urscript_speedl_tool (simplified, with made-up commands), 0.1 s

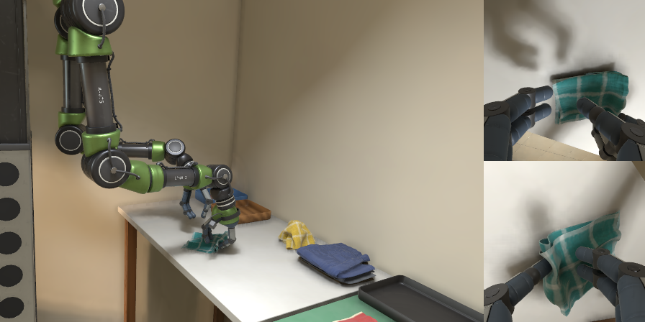R -51 542 1332, -25 91 33, -87 -36 33, 27, tips 0 -23 145, 12 22 147, -12 21 147. L -123 493 1449, 14 97 -20, 91 -21 -36, 28, tips 0 23 145, 12 -22 146, -12 -22 146. Base. Camera 1376, 1 20 98, 100 -6 0

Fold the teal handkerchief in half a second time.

right: speedl(in_tool([0.000, 0.000, 0.000, 0.00, 0.00, 0.00]), a=5)
right: rq_move(201)
right: set_thumb([0.000, 0.000, 0.000])
right: set_index([0.000, 0.000, 0.000])
right: set_middle([0.000, 0.000, 0.000])
left: speedl(in_tool([0.000, 0.000, 0.000, 0.00, 0.00, 0.00]), a=5)
left: rq_move(199)
left: set_thumb([0.000, 0.000, 0.000])
left: set_index([0.000, 0.000, 0.000])
left: set_middle([0.000, 0.000, 0.000])
set_base([0.000, 0.000, 0.00])
